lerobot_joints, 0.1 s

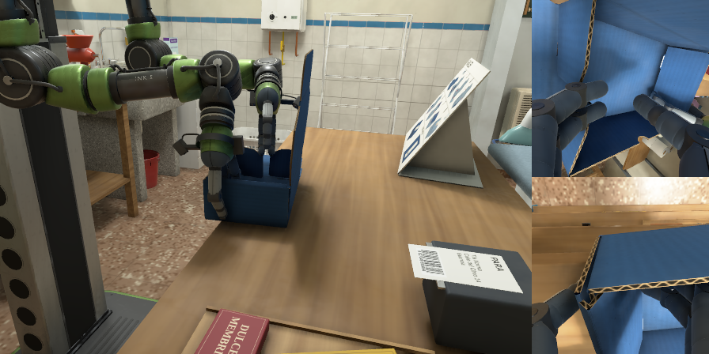R joints -18 2 96 -39 -99 -81, 484 -163 888, 10 5 -99, -9 100 4, 35, tips 0 -25 145, 12 28 146, -12 26 146. L joints -1 0 92 77 -75 96, 512 25 951, 16 -60 -79, 20 -76 62, 24, tips 0 21 145, 12 -20 146, -12 -20 147. Torso joints 740. Base. Camera 715 -779 1206, -23 90 -37, 97 25 3
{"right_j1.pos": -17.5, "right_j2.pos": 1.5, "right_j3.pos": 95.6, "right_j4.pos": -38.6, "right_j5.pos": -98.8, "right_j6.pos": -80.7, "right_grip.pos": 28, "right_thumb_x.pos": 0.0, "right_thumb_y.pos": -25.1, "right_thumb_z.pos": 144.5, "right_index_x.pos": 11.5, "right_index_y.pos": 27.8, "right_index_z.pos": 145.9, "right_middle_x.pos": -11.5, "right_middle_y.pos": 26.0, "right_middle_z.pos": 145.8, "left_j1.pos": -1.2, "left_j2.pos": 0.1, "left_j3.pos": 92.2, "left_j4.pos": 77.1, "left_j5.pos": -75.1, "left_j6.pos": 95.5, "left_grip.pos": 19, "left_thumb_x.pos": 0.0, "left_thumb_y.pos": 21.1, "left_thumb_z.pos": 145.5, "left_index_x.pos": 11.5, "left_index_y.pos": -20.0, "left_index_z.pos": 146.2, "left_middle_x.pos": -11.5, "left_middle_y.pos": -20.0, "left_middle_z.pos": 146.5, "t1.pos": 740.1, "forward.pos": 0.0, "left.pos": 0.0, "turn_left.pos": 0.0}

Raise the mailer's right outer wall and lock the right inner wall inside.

{"right_j1.pos": -18.0, "right_j2.pos": 1.7, "right_j3.pos": 94.4, "right_j4.pos": -40.6, "right_j5.pos": -98.7, "right_j6.pos": -80.3, "right_grip.pos": 0, "right_thumb_x.pos": 0.0, "right_thumb_y.pos": -4.1, "right_thumb_z.pos": 136.5, "right_index_x.pos": 11.5, "right_index_y.pos": 10.8, "right_index_z.pos": 140.9, "right_middle_x.pos": -11.5, "right_middle_y.pos": 9.0, "right_middle_z.pos": 140.8, "left_j1.pos": -1.2, "left_j2.pos": 0.0, "left_j3.pos": 91.8, "left_j4.pos": 77.5, "left_j5.pos": -75.1, "left_j6.pos": 95.1, "left_grip.pos": 23, "left_thumb_x.pos": 0.0, "left_thumb_y.pos": 20.9, "left_thumb_z.pos": 144.7, "left_index_x.pos": 11.5, "left_index_y.pos": -22.6, "left_index_z.pos": 147.0, "left_middle_x.pos": -11.5, "left_middle_y.pos": -26.5, "left_middle_z.pos": 147.9, "t1.pos": 739.8, "forward.pos": 0.0, "left.pos": 0.0, "turn_left.pos": 0.0}
